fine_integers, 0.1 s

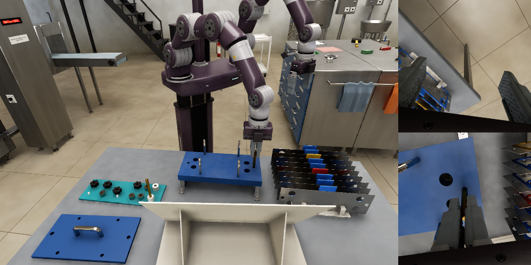R 524 -140 142, 1 0 -100, 66 75 0, 9. L 424 202 284, 0 0 -100, 0 100 0, 94. Base. Camera 990 -656 651, -73 44 -52, 54 84 -4
52440,-13981,14250,11158,29319,51,892,42351,20227,28433,-1,-31397,-12,9400,0,0,0

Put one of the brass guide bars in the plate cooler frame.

52447,-13985,14257,11155,29312,61,3992,42356,20223,28430,-1,-31407,-14,9400,0,0,0
